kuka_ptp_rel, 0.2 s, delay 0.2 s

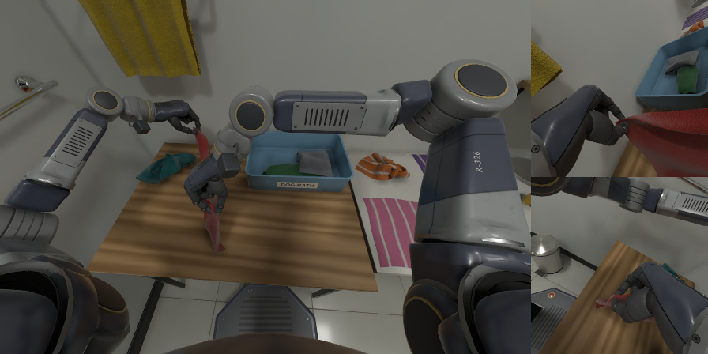R joints 10 107 -89 96 124 -57 -3, 298 119 254, -26 -7 -96, 1 100 -8, 0, tips 15 38 123, 16 55 124, 7 45 63, -10 43 56, -22 42 51. L joints 57 75 -68 75 104 -59 -41, 611 243 236, 25 -26 -93, -63 69 -36, 0, tips 18 -39 123, 16 -56 124, 7 -45 63, -11 -43 56, -22 -42 51. Torso joints 502. Base. Head 0 52. Camera 109 2 616, 61 0 -79, 0 -100 0

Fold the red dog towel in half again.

R: PTP_REL {A1 2.75, A2 -0.79, A3 -0.69, A4 1.84, A5 -1.11, A6 0.40, A7 0.12}
R: GRIP(0.1)
L: PTP_REL {A1 -2.58, A2 -0.69, A3 -0.79, A4 -1.08, A5 -1.16, A6 0.58, A7 -0.30}
